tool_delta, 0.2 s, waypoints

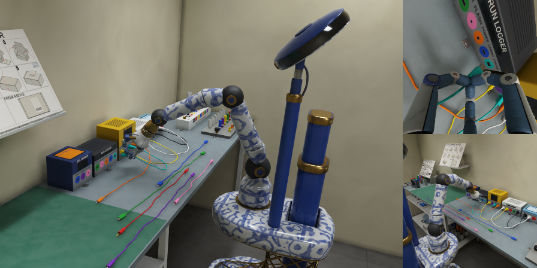R -281 706 1647, -56 81 16, -17 -30 94, 5, tips 0 -10 133, 10 6 131, -9 6 133. Base. Camera 1573, 3 33 94, 100 -8 0

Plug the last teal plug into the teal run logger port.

R492515521496501509495t500502498i499499500m504497497
